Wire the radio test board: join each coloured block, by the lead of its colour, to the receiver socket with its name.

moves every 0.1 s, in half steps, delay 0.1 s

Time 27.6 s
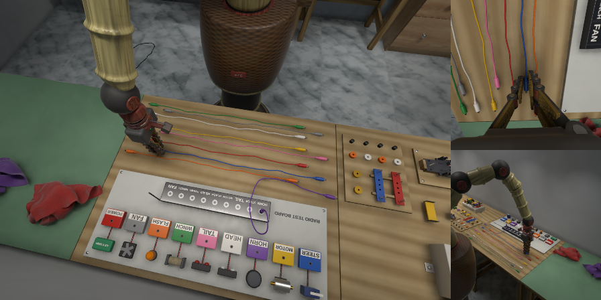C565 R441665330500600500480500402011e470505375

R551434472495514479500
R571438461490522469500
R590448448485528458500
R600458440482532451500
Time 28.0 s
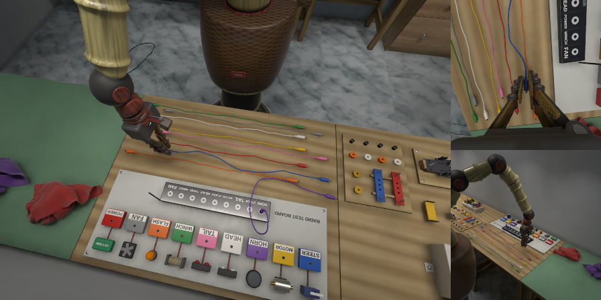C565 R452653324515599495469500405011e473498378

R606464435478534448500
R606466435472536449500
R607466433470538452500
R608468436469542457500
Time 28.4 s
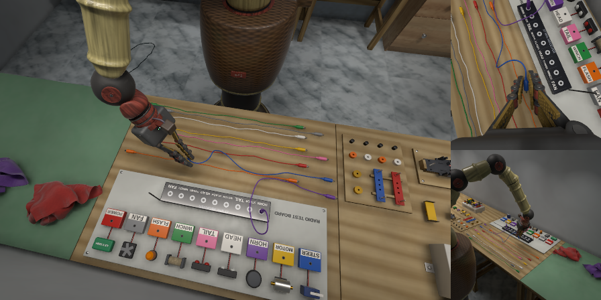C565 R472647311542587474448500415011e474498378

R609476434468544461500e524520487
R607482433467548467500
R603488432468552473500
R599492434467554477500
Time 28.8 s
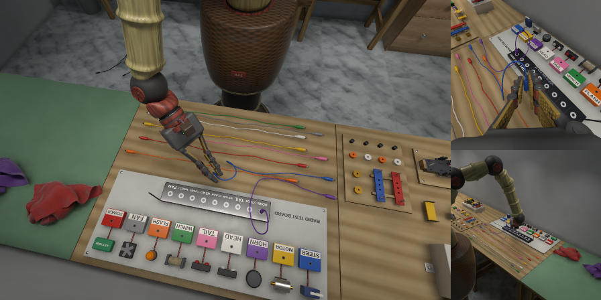C565 R493642298549567444424500435011e479501377

R594498438469550481500
R586506443471546485500
R568518447477538491500
R551528455482528495500
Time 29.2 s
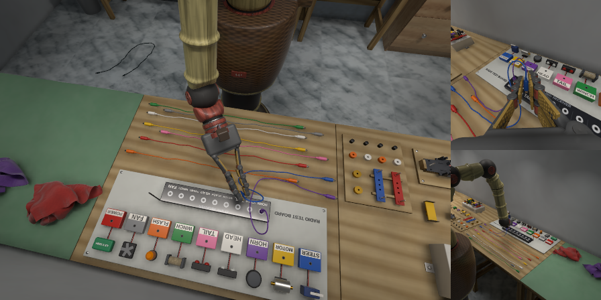C565 R512643285533548419407500462011e495508372

R531532466489516498500
R515534474
R506528485498502499500
R501518491
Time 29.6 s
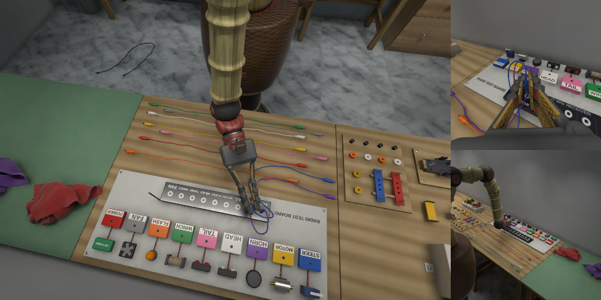C565 R517650278525543413404500472011e504518366

R502506497
hold
hold
hold
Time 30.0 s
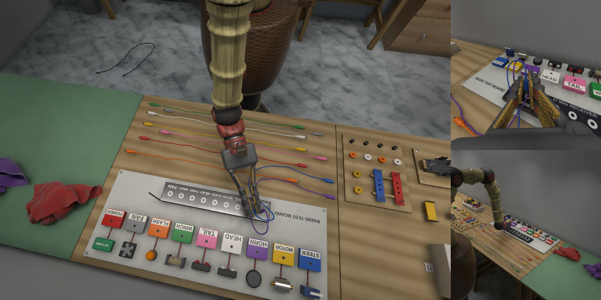C565 R518652277525542413404500472011e505522364

R496496502
hold
hold
hold
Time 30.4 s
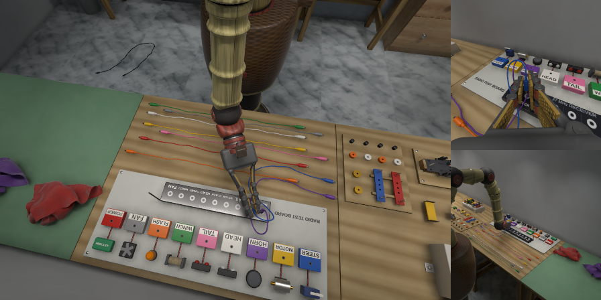C565 R518652277525542413404500472011e505521364

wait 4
R498496503
R496496502
hold
R498496503
hold
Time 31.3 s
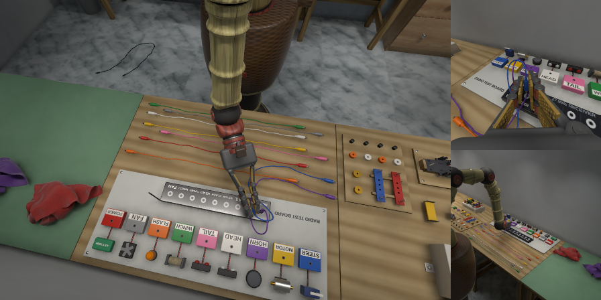C565 R517652277525542413404500472011e504521364

hold
R490502493
R482508488
R485512490
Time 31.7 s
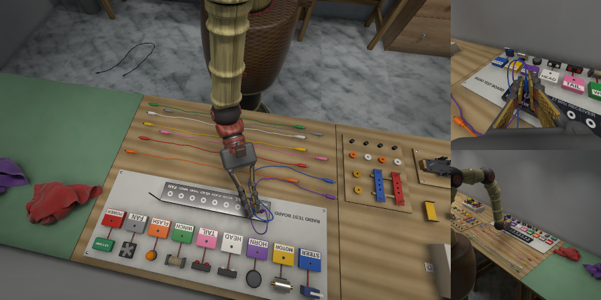C565 R517652277525542413404500472011e504522364

R492510497
R499506502
R506500499
R518496491
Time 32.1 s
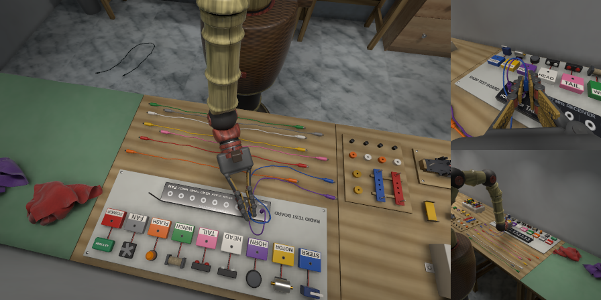C565 R515655275526542413404500472011e503525363

R532496481
R544496475
R544496475
R529490486
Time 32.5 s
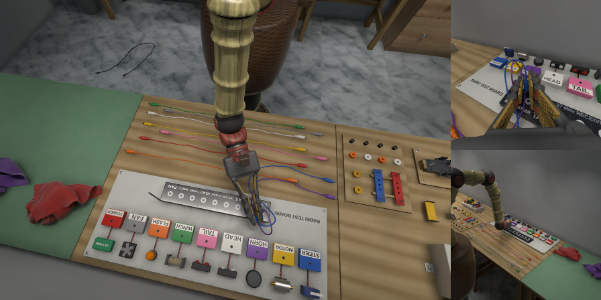C565 R521655271525542413404500472011e507525361

R508482498
R485480519
R470482533
R462490542
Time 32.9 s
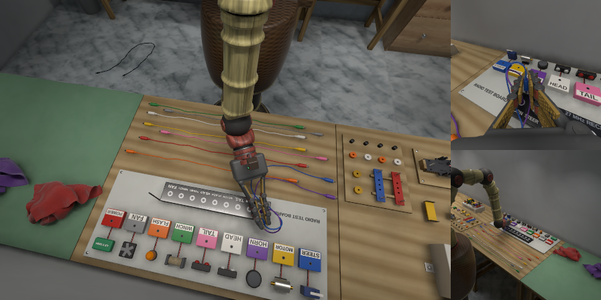C565 R524653270525542413404500472011e509523362

R462494537
R476500525
R489498509
hold
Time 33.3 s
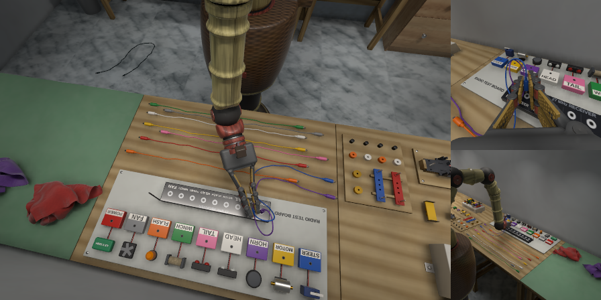C565 R517652277526542413404500472011e504522364

hold
hold
hold
hold
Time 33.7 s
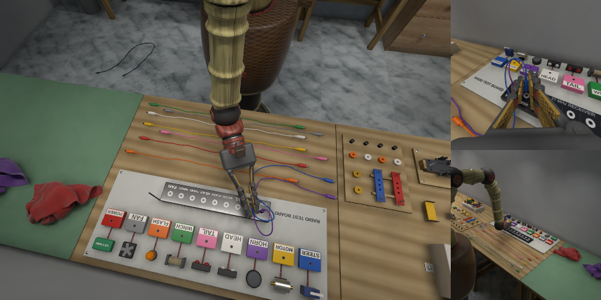C565 R517652277525542413404500472011e504522364

hold
hold
hold
R499504502
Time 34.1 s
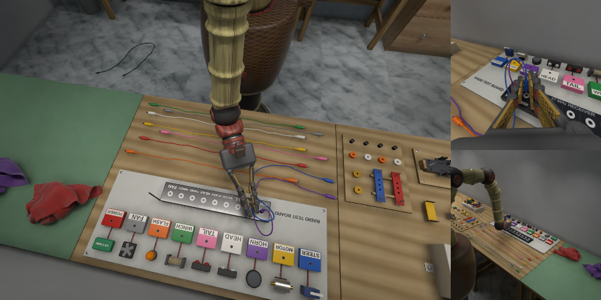C565 R517652277525542413404500472011e504522364

R499512502
R499516502
R498512503
R498510506
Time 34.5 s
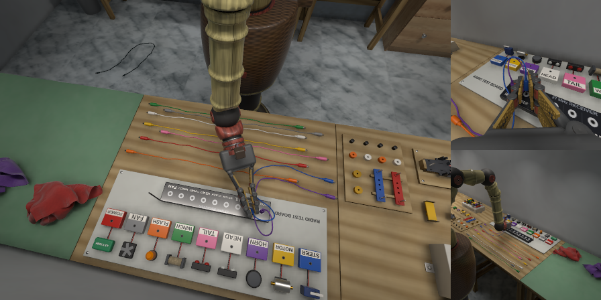C565 R517655277526542413404500472011e504524363

R498506506
R498506511
R497504515501500503500
R496504519
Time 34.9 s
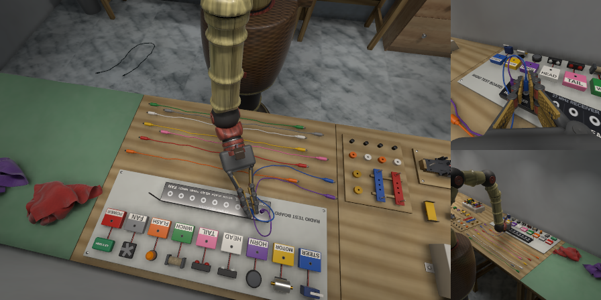C565 R517656277526541413404500472011e504526363

R495504521
R496504524503500502500
R496506524
hold
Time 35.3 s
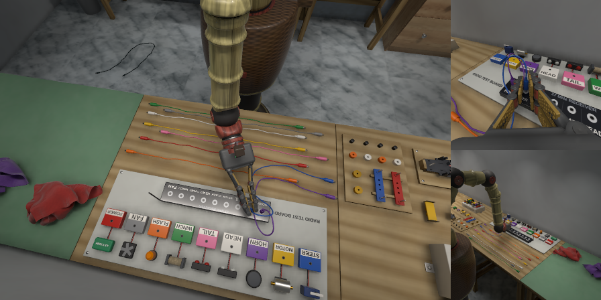C565 R517656279525541412404498472011e503526363

hold
hold
hold
hold
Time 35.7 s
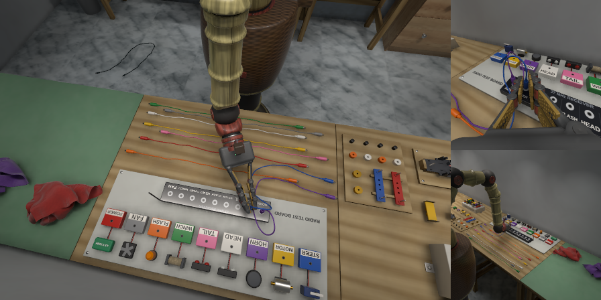C565 R516656280525541412404497472011e503525364

hold
hold
R500512507
R499516504
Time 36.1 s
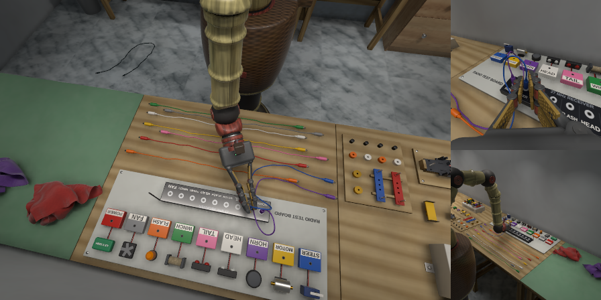C565 R516656280525541412404497472011e503525364

R498520506
R497522508
R498518506
R499516504
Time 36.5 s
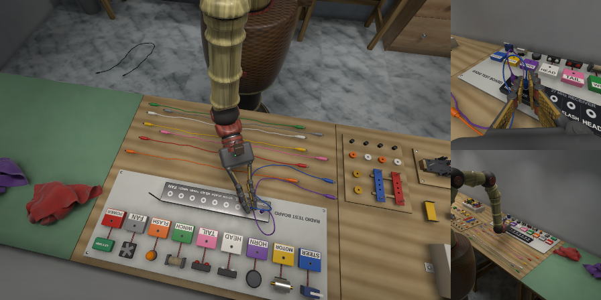C565 R516657280525541412404497472011e503527363

R498516506
hold
hold
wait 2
R499504504
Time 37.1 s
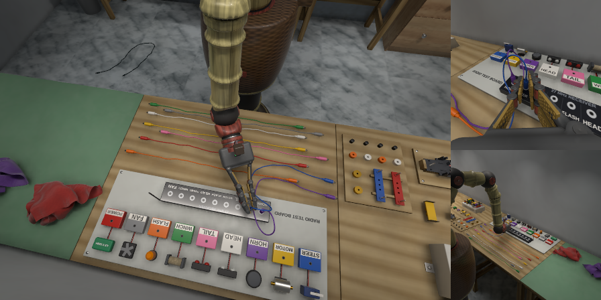C565 R516657280525540412404497472011e503527363

R499496504
R499494504
hold
hold
